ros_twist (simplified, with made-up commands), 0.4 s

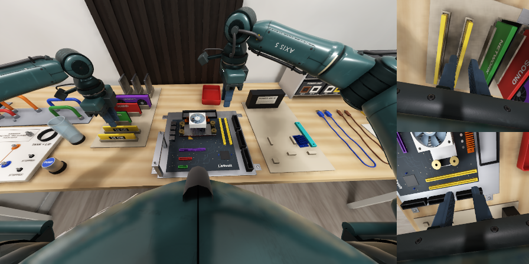R 493 -97 143, 1 0 -100, 100 7 1, 29. L 460 317 72, 0 1 -100, 100 4 0, 21. Base. Head 0 50. Camera 106 0 428, 64 0 -77, 0 -100 0

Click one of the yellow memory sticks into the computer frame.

right_twist: {linear: {x: -0.058, y: -0.221, z: -0.067}, angular: {x: -0.01, y: 0.01, z: 0.06}}
right_gripper: {position: 0.051}
left_twist: {linear: {x: 0.000, y: 0.000, z: 0.000}, angular: {x: 0.00, y: 0.00, z: 0.00}}
left_gripper: {position: 0.021}
cmd_vel: {linear: {x: 0.000, y: 0.000}, angular: {z: 0.000}}
head: {pan: 0.00, tilt: 0.00}
